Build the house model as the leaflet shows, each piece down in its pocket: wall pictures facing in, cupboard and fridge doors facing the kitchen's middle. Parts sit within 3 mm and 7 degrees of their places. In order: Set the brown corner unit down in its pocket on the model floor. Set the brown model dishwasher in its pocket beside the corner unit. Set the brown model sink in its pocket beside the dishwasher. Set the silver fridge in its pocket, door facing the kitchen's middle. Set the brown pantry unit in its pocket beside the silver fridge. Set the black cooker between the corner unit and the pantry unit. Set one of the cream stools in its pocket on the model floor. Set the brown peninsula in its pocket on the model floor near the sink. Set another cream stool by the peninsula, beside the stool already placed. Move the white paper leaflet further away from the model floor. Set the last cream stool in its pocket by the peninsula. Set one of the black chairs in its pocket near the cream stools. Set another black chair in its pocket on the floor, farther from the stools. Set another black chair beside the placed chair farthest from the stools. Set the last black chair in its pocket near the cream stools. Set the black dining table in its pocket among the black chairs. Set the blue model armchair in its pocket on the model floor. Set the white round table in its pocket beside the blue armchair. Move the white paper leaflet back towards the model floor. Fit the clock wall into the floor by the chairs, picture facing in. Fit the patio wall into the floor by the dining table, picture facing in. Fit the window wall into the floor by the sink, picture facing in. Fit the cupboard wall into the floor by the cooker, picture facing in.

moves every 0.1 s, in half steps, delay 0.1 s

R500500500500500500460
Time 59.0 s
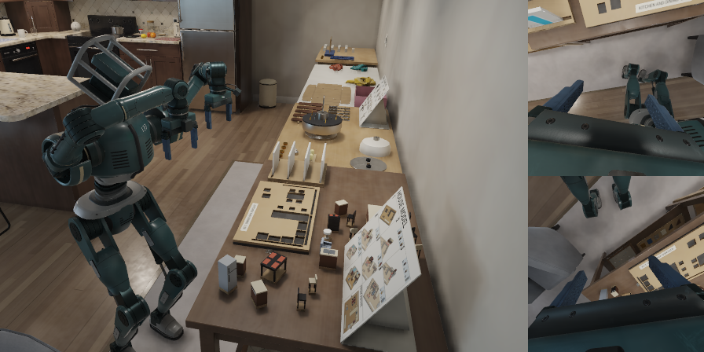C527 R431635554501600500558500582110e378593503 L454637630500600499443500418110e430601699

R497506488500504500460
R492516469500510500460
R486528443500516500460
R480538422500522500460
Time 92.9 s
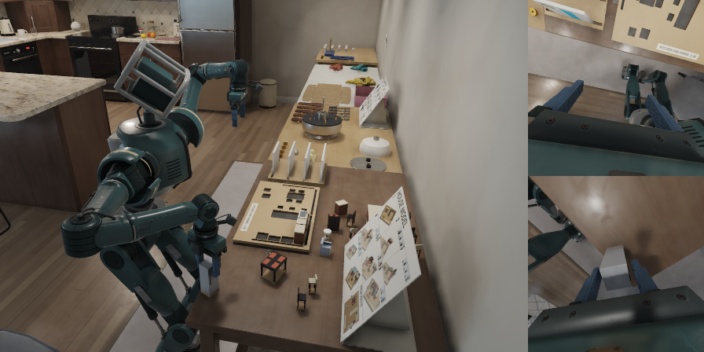C527 R460694475500600500579500438049e397635436 L474637639500600499481500402110e424601693

R500500500500500500494
hold
R500500500500500500494
hold
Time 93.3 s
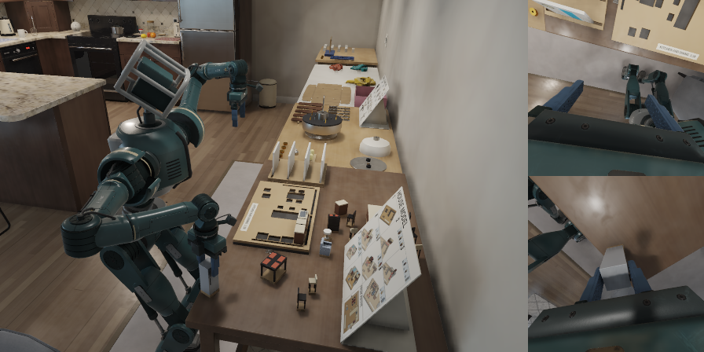C527 R460694475500600500579500438038e397635436 L474637639500600499481500402110e424601693

R500500500500500500494
hold
R500500500500500500494
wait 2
R503474501500498500500
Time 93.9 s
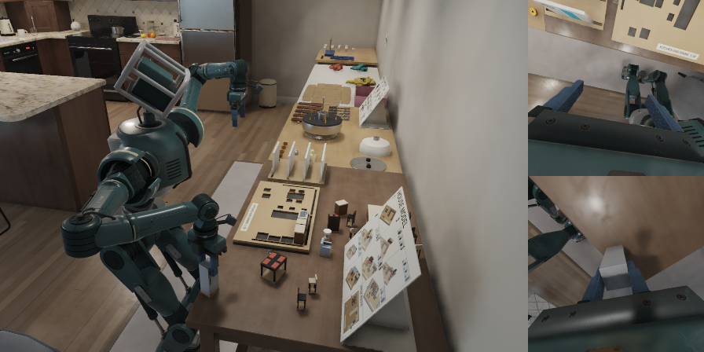C527 R460694475500600500579500438037e397635436 L474637639500600499481500402110e424601693

R506452509500492500500e510482503
R524454538500464500500e546460508
R543468571500434500500
R555482592500418500500
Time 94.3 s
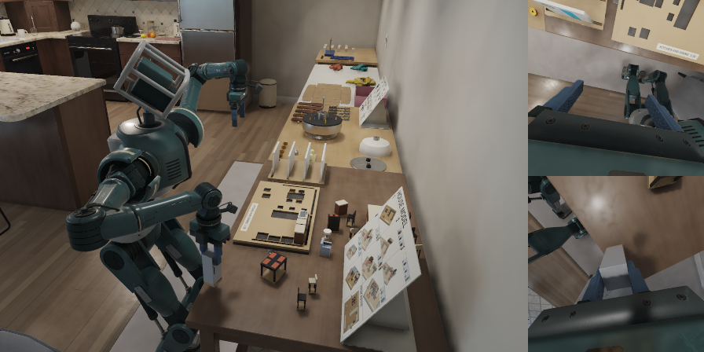C527 R463687478500600500585500447037e400631436 L474637639501600499481500402110e424601693

R560488597500414500500
R558492598502412499500e611460547
R558492598502412499500e605466555
R560492597502412499500e599476560
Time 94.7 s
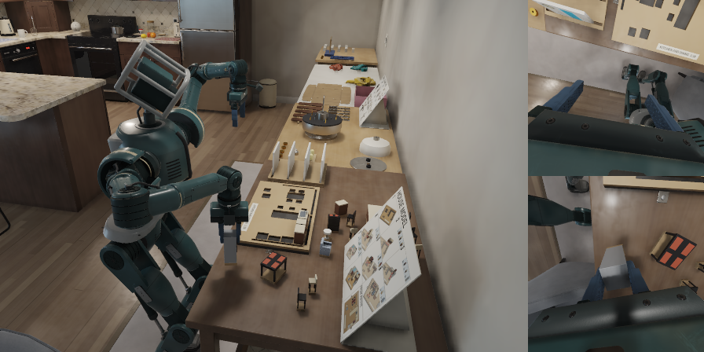C527 R475684497500600500600501507037e424620444 L474637639500600500481500402110e424601693

R560490597502412499500e595486568
R560490597502410499500e589492573
R559490595502410499500e582498577
R556492594502414499500e574504578
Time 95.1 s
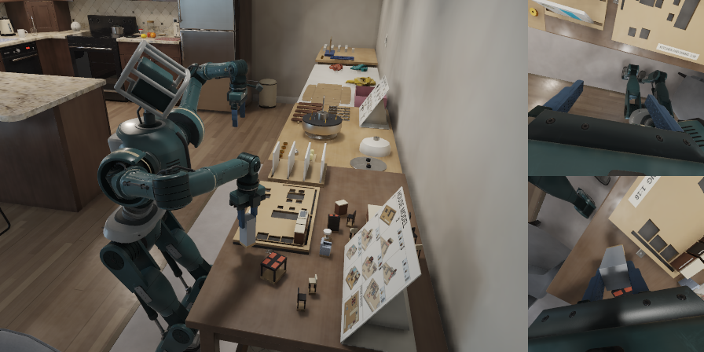C527 R489682520499600500570501572037e445617458 L474637639501600500481500402110e424601693

R552494589502420499500e565508578
R540506568501438497500e548512561
R525516542501460497500e530514538
R513514516502482499500e513508516
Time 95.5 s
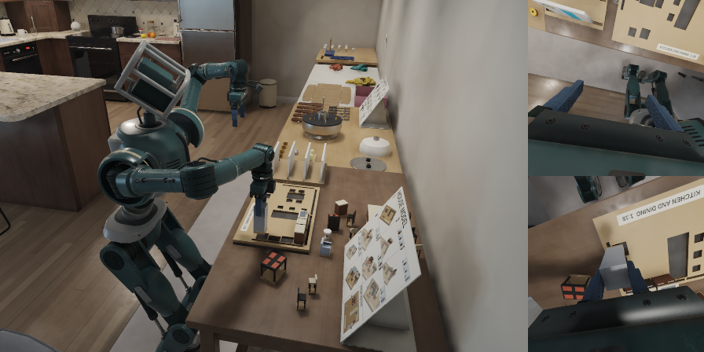C527 R499682537500600500525500597037e459618473 L474637640500600499481500402110e424601693

R504506505500494500500e504502505
R500500500
hold
hold
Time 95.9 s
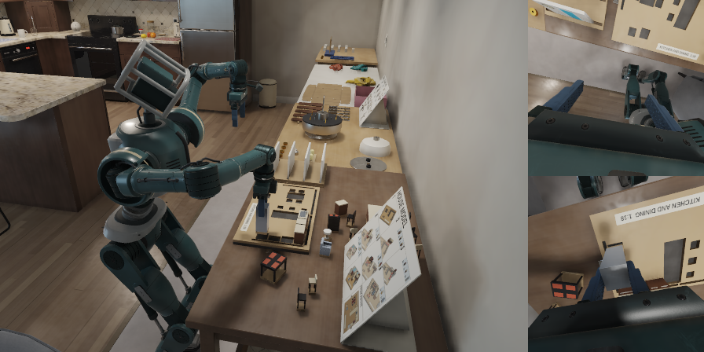C527 R500684538500600500520500598037e461619476 L474637639500600499481500402110e424601693

R500510500
R499520503499500498500
R499524503
R498518501497500499500
R500514500
